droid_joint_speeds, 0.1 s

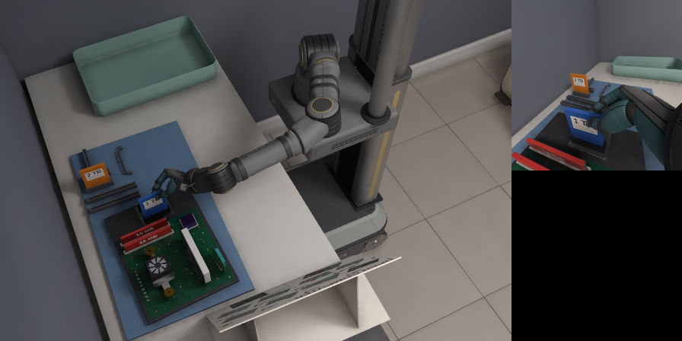R joints -71 84 -82 69 30 52 129, 629 182 118, 73 1 -68, 1 -100 -1, 0, tips 13 32 104, 20 45 105, 5 45 104. Torso joints 515. Base. Camera 723 1065 1398, -23 -54 -81, -91 42 -2

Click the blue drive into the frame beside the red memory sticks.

[0.04, 0.05, 0.03, -0.04, 0.01, -0.02, 0.04, 1.00, 0.000, 0.000, 0.000, 0.000, 0.000, 0.000, 0.000, 0.000, 0.000, -0.001, 0.000, 0.000, 0.00]
